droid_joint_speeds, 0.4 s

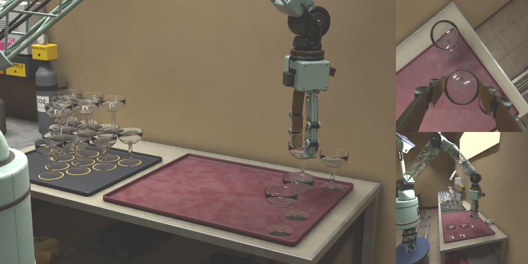R joints 43 47 89 0 43 8, 666 -588 947, 1 0 -100, -78 -63 0, 81. Torso joints 160. Base. Camera -1003 -1030 1459, 88 40 -27, 42 -91 1

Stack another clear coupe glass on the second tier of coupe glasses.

[-0.21, -0.26, 0.32, 0.00, -0.06, 0.21, 0.59, 0.000, 0.000, 0.000, 0.000]
